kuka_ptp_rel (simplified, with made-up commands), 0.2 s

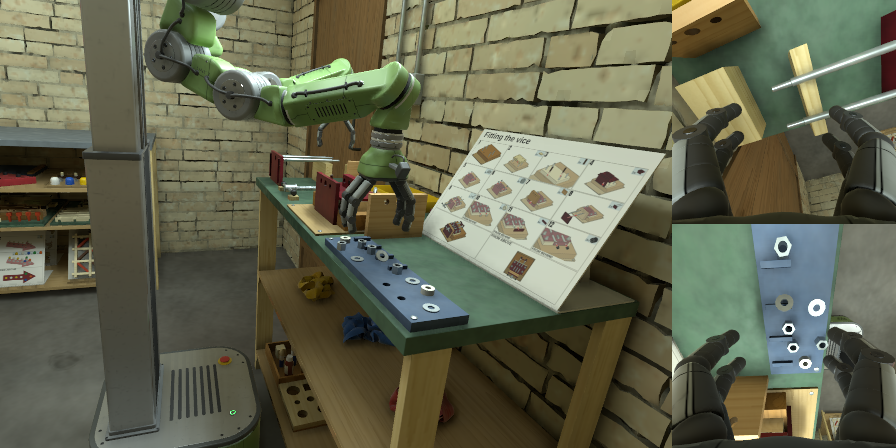R joints 39 -27 83 47 134 131 -87, 383 -435 928, 0 3 -100, -100 0 0, 99, tips 18 -58 147, 18 57 147, -18 56 147, -18 -56 147. L joints 14 8 64 40 58 -144 24, 559 315 998, 0 0 -100, -94 34 0, 98, tips 18 58 147, 18 -56 147, -18 -57 147, -18 56 147. Torso joints 774. Base. Camera 30 -1132 1153, 34 89 -29, 94 -34 8

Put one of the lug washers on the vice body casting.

R: PTP_REL {A1 0.95, A2 1.72, A3 -0.33, A4 -1.85, A5 0.41, A6 0.85, A7 -1.42}
R: GRIP(86.2)
R: SET_thumb({thumb_x 0.0, thumb_y 2.8, thumb_z 0.2})
R: SET_index({index_x 0.0, index_y -4.4, index_z 0.0})
R: SET_middle({middle_x 0.0, middle_y -6.0, middle_z 0.0})
R: SET_ring({ring_x 0.0, ring_y 5.9, ring_z 0.0})
L: GRIP(83.9)
L: SET_thumb({thumb_x 0.0, thumb_y -3.0, thumb_z 0.1})
L: SET_index({index_x 0.0, index_y 6.7, index_z 0.0})
L: SET_middle({middle_x 0.0, middle_y 7.3, middle_z -0.6})
L: SET_ring({ring_x 0.0, ring_y -6.2, ring_z 0.0})
